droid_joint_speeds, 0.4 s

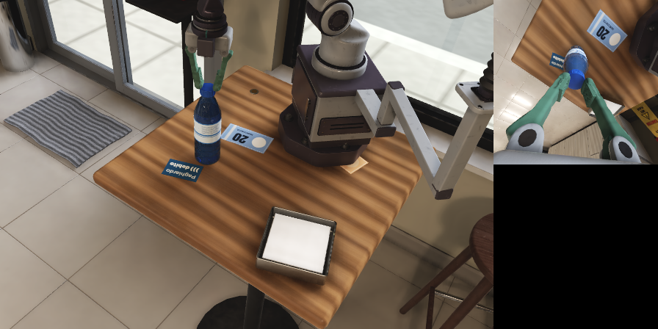R joints -10 15 132 0 32 116, 304 51 223, 1 0 -100, -96 29 -1, 21. Camera 401 887 795, -16 -70 -69, -98 17 6

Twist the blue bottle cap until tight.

[0.00, 0.03, 0.01, -0.01, -0.04, 0.69, 0.78]
